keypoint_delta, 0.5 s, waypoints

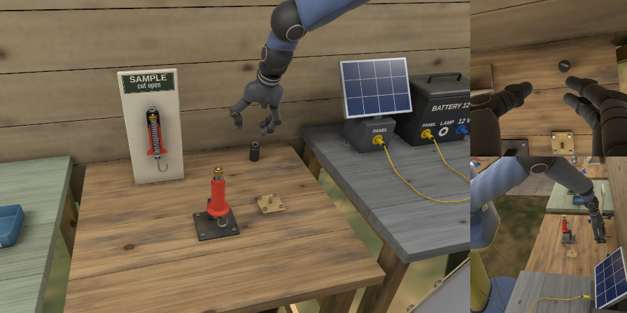R 68 511 928, -17 94 30, 98 14 11, 51, tips 0 -37 176, 15 36 178, -15 36 178. Base. Camera 678, 2 56 83, 100 -3 0

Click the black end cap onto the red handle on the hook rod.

R519561555502509476495489532t500500500i500500500m500500500 B500500500
